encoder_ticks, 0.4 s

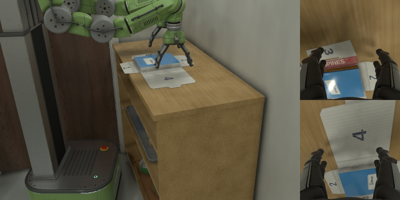R joints -14 10 49 52 123 145 -52, 551 -72 51, -2 -1 -100, -99 -15 2, 126, tips 18 -74 147, 18 74 147, -18 75 147, -18 -74 147. L joints 1 -8 76 38 121 144 -57, 508 215 54, -9 3 -100, 100 3 -9, 126, tips 18 74 147, 18 -74 147, -18 -74 147, -18 74 146. Torso joints 648. Base. Camera 541 -1444 545, -7 90 -44, 100 5 -5
1884,2161,2601,2634,3442,3696,1457,126,18,-74,147,18,74,147,-18,75,147,-18,-74,147,2055,1955,2911,2482,3423,3686,1402,126,18,74,147,18,-74,147,-18,-74,147,-18,74,146,648,0,0,2048

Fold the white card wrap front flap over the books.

1887,2155,2605,2637,3442,3698,1452,126,18,-73,147,18,74,147,-18,74,147,-18,-74,147,2050,1950,2916,2484,3419,3689,1404,126,18,74,147,18,-74,147,-18,-74,147,-18,74,146,648,4,23,2024
